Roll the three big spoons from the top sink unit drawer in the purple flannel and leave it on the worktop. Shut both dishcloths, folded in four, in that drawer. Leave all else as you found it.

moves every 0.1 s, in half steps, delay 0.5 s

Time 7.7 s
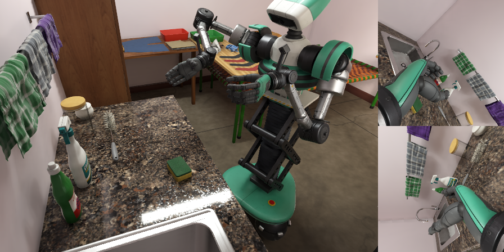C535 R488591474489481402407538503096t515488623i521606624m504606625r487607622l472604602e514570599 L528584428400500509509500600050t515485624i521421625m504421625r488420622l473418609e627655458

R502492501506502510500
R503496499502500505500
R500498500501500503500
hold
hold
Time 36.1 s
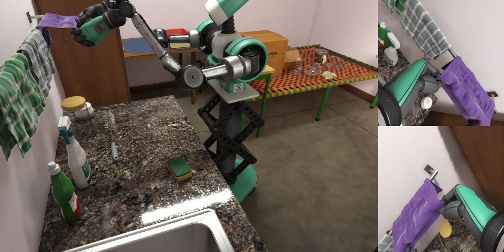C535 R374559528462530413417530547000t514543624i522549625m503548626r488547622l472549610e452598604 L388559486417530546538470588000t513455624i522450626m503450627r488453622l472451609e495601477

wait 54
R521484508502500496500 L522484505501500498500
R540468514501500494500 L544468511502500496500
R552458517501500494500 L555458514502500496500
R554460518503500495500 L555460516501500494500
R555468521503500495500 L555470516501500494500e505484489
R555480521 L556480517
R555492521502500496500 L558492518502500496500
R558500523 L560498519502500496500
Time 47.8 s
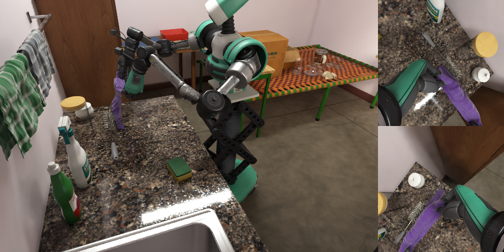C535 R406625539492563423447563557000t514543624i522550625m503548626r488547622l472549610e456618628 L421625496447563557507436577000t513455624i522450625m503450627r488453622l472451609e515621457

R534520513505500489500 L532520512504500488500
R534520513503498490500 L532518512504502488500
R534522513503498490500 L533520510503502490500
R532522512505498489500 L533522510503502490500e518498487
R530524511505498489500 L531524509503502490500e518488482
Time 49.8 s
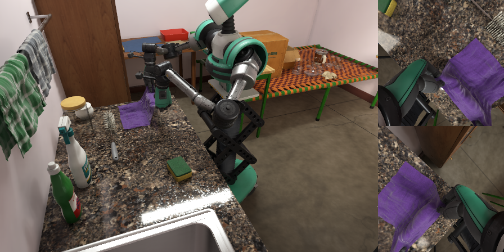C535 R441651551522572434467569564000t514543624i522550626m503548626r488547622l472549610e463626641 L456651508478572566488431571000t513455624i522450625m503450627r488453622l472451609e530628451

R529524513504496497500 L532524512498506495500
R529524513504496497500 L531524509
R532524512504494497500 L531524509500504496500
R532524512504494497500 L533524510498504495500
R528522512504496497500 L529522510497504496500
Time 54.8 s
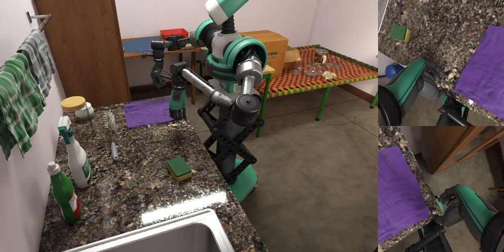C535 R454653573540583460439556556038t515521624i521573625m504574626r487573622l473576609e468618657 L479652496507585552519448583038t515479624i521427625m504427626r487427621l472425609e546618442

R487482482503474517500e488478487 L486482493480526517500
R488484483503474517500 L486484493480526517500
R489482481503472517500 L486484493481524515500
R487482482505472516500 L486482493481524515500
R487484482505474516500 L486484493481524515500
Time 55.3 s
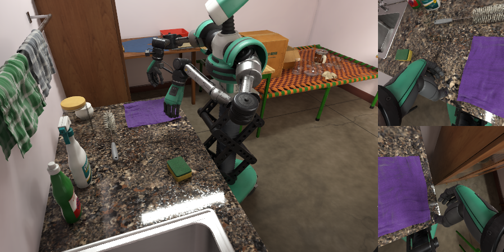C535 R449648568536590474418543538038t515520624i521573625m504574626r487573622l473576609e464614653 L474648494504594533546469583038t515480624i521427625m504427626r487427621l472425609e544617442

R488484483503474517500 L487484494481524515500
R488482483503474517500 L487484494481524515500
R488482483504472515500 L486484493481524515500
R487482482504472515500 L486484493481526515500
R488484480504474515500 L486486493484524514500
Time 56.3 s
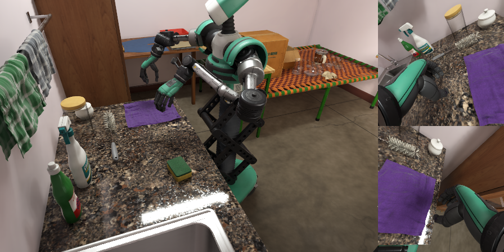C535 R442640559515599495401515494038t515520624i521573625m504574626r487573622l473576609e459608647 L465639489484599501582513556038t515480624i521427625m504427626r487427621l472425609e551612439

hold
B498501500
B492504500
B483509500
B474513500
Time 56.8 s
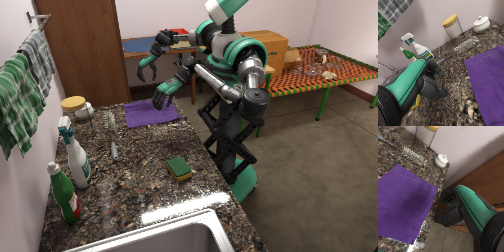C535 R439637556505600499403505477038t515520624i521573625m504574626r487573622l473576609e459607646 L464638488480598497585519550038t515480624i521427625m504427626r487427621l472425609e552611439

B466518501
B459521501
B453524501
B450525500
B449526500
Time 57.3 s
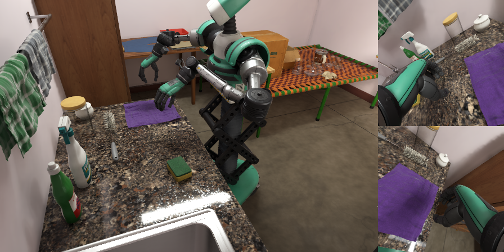C535 R443637555506600498403506478038t515520624i521573625m504574626r487573622l473576609e462607645 L468639487480598497585519550038t515480624i521427625m504427626r487427621l472425609e556611438

B449526501
B449526501
B452525501
B457522500
B464519500
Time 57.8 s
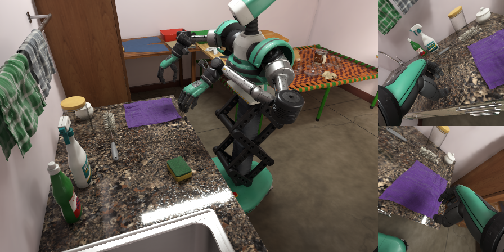C535 R470637551506600498403505477038t515520624i521573625m504574626r487573622l473576609e487607641 L495638483480598497584519550038t515480624i521427625m504427626r487427621l472425609e581611435

B471515500
R493502501 B479511501
B488506501
hold
L495502502
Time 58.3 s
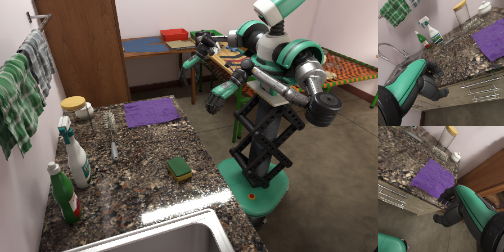C535 R499636546505600499403505477038t515520624i521573625m504574626r487573622l473576609e515607637 L524638478479598497584519550038t515480624i521427625m504427626r487427621l472425609e610611430

hold
hold
hold
hold
hold
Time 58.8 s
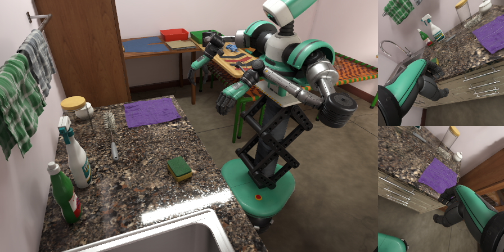C535 R507636545505600499403505477038t515520624i521573625m504574626r487573622l473576609e525607635 L532638477479598497584519551038t515480624i521427625m504427626r487427621l472425609e620611428

hold
L496504503499500502500
hold
hold
hold
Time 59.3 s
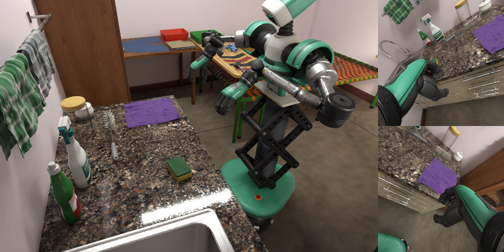C535 R506637545506600498403505477038t515520624i521573625m504574626r487573622l473576609e525607635 L532638477480598497584519551038t515480624i521427625m504427626r487427621l472425609e620611429

hold
L494536504495508502500
L488572505490516506500
L489588508487520507500
L489586508487520509500t500497500i500502500m500503500r500502500l500502500
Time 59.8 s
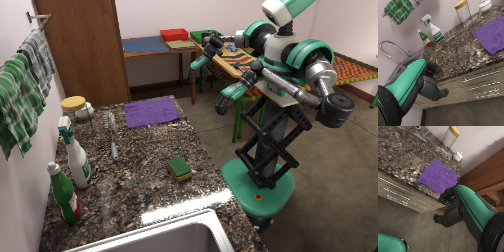C535 R506637545506600498403505477038t515520624i521573625m504574626r487573622l473576609e525607635 L531639477479598497584520550038t515480624i521427625m504427626r487427621l472425609e620611429

L490578511487520512500t500495499m500502499
L492568512490518515500t501488498i500505499m500503499l500502500
L495556511491516522500t500498500i500501500
L495546513493516528500t501494499i500503500m500502500
L495540513494514530500t500505501i500499501m500500501
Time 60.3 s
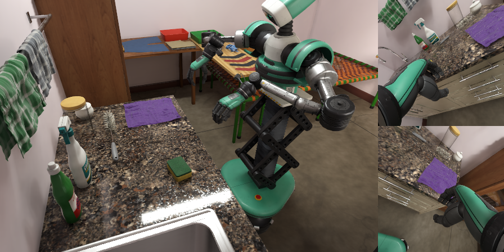C535 R506637545506600498403505477038t515520624i521573625m504574626r487573622l473576609e525607635 L529653478475596492588526539038t515480624i521427625m504427626r487427621l472425609e623615429

L495538513495514531500
L495538513494514530500i500499500
L494538513494514530500e504524509
L493540514494514530500
L493540514494514530500
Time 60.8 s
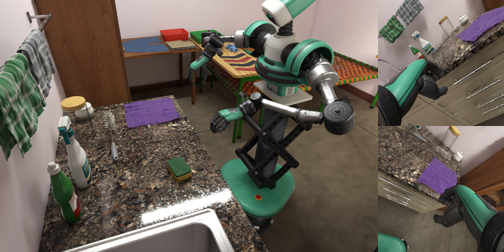C535 R506637545506600498403505477038t515520624i521573625m504574626r487573622l473576609e525607635 L526668481456589490586545523026t515472624i521431625m504430625r487429621l472427609e628621431

L490540511496514530500t500501500
L484540510496516530500
L476542508497518528500
L469544504500520527500
L463544502500520527500
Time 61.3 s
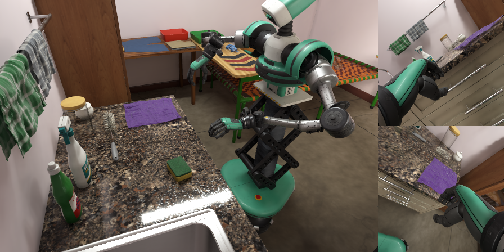C535 R506637545506600498403505477038t515520624i521573625m504574626r487573622l473576609e525607635 L524678485432573492573568510031t515476624i521430625m504429626r487429621l472427609e630627433

L466540501501520525500
L479524503501512516500
L493508501
L500500500500500500500
hold
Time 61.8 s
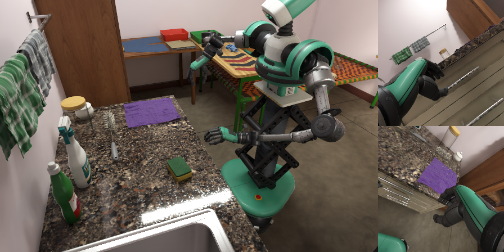C535 R506637545506600498403505477038t515520624i521573625m504574626r487573622l473576609e525607635 L517689487416554503554584498032t515477624i521430625m504429626r487429621l472427609e627637439

L500498500
L496500500
L491502500
L490504502
L490504502
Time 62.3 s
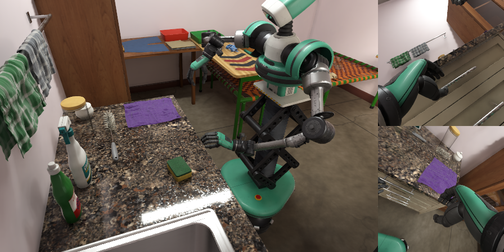C535 R506637545506600498403505477038t515520624i521573625m504574626r487573622l473576609e525607635 L513694488411546510545589495032t515477624i521430625m504429626r487429621l472427609e621642442

L488502501
L488502501
L490504502
L490504502
L488504501
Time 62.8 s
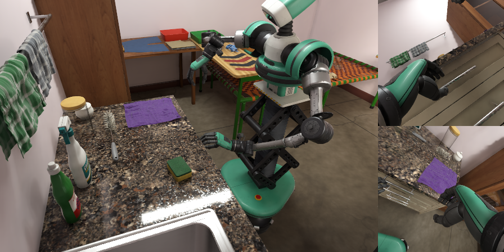C535 R506637545506600498403505477038t515520624i521573625m504574626r487573622l473576609e525607635 L512694488412546509545589495032t515477624i521430625m504429626r487429621l472427609e620643443

L488504501
L490504502
L491504500
L489504499
L488504501
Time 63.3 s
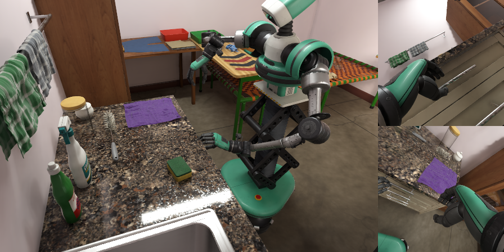C535 R506637545506600498403505477038t515520624i521573625m504574626r487573622l473576609e525607635 L509695488412546509545589495032t515477624i521430625m504429626r487429621l472427609e618644444

L488504501
L489504499
L489502499
L489502499
L489504499
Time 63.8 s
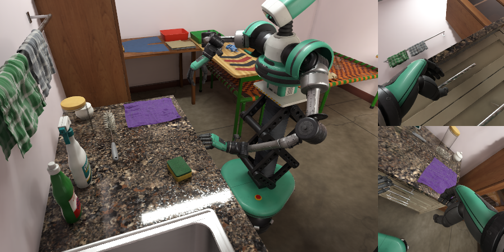C535 R506637545506600498403505477038t515520624i521573625m504574626r487573622l473576609e525607635 L506697488412546509545589495032t515477624i521430625m504429626r487429621l472427609e616646446

L491504500500502500500
L491504500
L489504499
L489504499
L494502499
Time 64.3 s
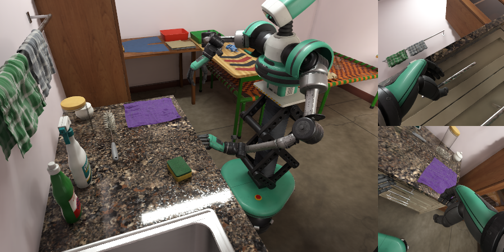C535 R506637545506600498403505477038t515520624i521573625m504574626r487573622l473576609e525607635 L503698488412546509545589495032t515477624i521430625m504429626r487429621l472427609e614647447

hold
hold
Lt500496500i500503500m500505499r500503500l500503500
L500500500t500495500i500505500m500506499r500505500l500505500
hold
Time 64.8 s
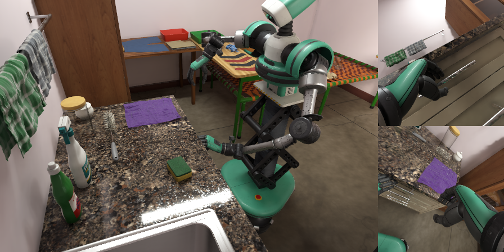C535 R506637545506600498403505477038t515520624i521573625m504574626r487573622l473576609e525607635 L500699488412546510545589495032t515477624i521430625m504429626r487429621l472427609e611647449

Lt500496500i500505500m500505500r500505500l500505500
Lt500496500i500505500m500504500r500505500l500506500
Li500505500m500504500
Lt500496500i500505500m500505500r500505500l500506500
Lt500496500i500505500r500505500l500506500
Lt500496500i500501500m500504500r500505500l500506500
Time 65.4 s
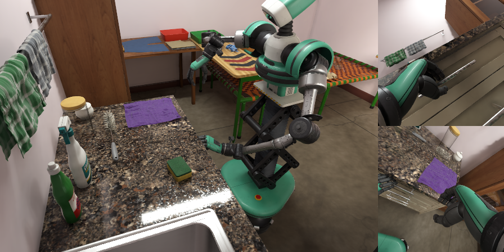C535 R506637545506600498403505477038t515520624i521573625m504574626r487573622l473576609e525607635 L500699488412546510545589495023t515472624i521434625m504435625r487433621l472431609e611647449

Lt500496500m500505500r500505500l500506500
L500500500t499501500r500505500l500506500
Lm500505500r500505500
Lt500497499i500502499m500501499l501502500
Lt501483495i499509497m500503498
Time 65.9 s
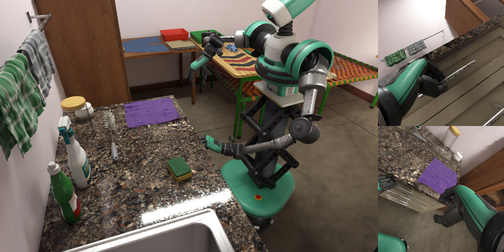C535 R506637545506600498403505477038t515520624i521573625m504574626r487573622l473576609e525607635 L500699488412546510545589495011t515467624i521440626m504442625r487441621l472440610e611647449

Lt503475491i499513496m500505497
Lt503474489i499515495m501507497
Lt503475489i499515494m501507496
Lt503475489i499516494m501508497r500501500
Lt503472487i499518493m500508496
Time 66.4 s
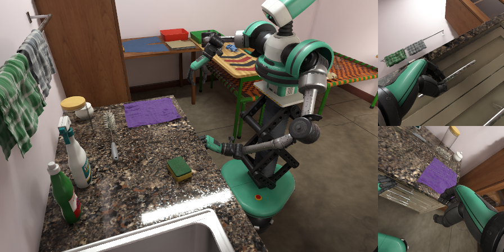C535 R506637545506600498403505477038t515520624i521573625m504574626r487573622l473576609e525607635 L500699488412546510545589495008t515466624i521440625m504446625r487447621l472447610e611647449

Lt503471486
Lt503470485i499519492m500508495
hold
Lm501508496
L503494499
hold
Lt503468484i502521491m500509495
Lt504466482i502522490m500510495
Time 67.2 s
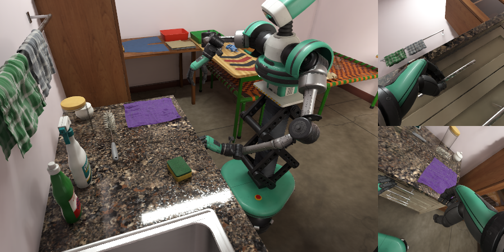C535 R506637545506600498403505477038t515520624i521573625m504574626r487573622l473576609e525607635 L500699488412546510545589495004t515462624i520441625m504447625r487448621l473446610e611648449

hold
L504496506500500500500t501465481i496521490m501507496
Lt502466482i503521491
L507492504
L511492505
L514492507
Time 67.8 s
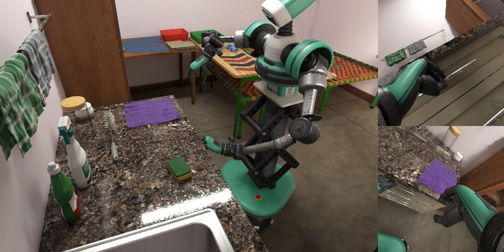C535 R506637545506600499403505477038t515520624i521573625m504574626r487573622l473576609e525607635 L500699487412546510546589495002t517462624i520442625m503449624r487449621l473446610e611647449

L521492508t501467482i504522489
L526492511
L534492513t504466481i503521491
L543492517
L552492522
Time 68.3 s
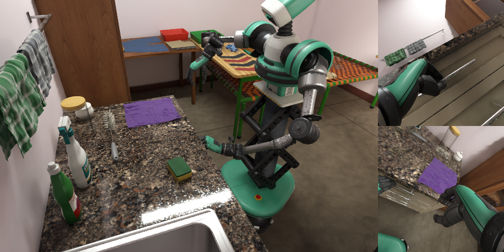C535 R506637545506600499403505477038t515520624i521573625m504574626r487573622l473576609e525607635 L500699488412546510546589495002t516461623i516442625m503448625r487449621l473446610e611647449

L556492522
L553490520
L545490518e519490489
L541492516
L543492517
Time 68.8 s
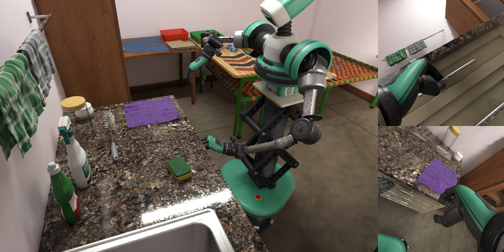C535 R505637545506600499403506477038t515520624i521573625m504574626r487573622l473576609e525607635 L503700489412546509546589495002t516460623i516440625m503446626r487448621l473446610e613647448

L549492518
L555492521
L556492522
L556492522
L554492522
